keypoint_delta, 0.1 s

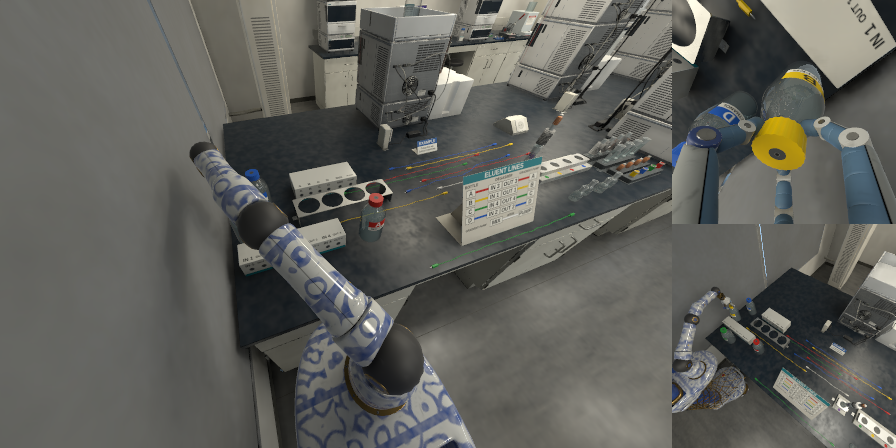R -364 579 594, -5 97 23, -83 8 -55, 45, tips 0 -33 145, 24 15 145, -27 15 145. Base. Camera 797, 0 75 66, 100 0 0

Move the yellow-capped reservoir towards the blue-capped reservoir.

R499500498487502492512500508t500530487i471481480m533474476 B500500500
